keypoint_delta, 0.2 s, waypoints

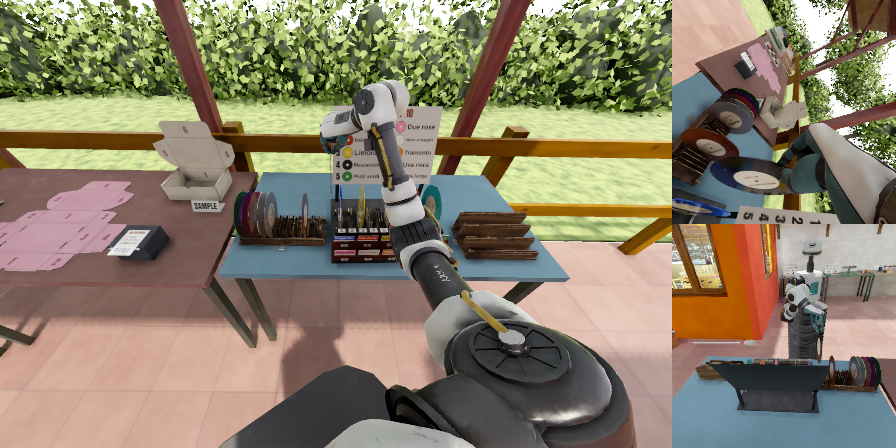R -9 311 621, -11 88 46, -98 -17 10, 0, tips 15 43 124, 17 53 125, 6 45 63, -10 43 56, -22 42 51. Base. Head -32 43. Camera 680, 1 70 71, 100 -1 0

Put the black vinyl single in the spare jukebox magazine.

R561500508498500501498500500t504526487i506475486m500499501r500499500l501500500 B500500500
